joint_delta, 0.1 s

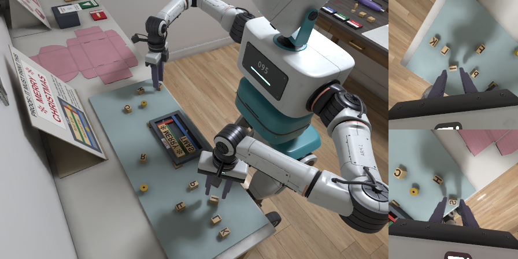R joints 104 84 -106 123 -90 88 -97, 347 -379 849, 0 0 -100, -71 -71 0, 40. L joints 103 49 -104 118 -84 83 -64, 397 197 864, 0 0 -100, 76 -65 0, 40. Torso joints 287. Base. Camera 692 503 1626, -35 -56 -75, -88 47 7

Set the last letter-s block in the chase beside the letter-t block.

R487500494500488483501500 L500500500500500500500501 B500500500
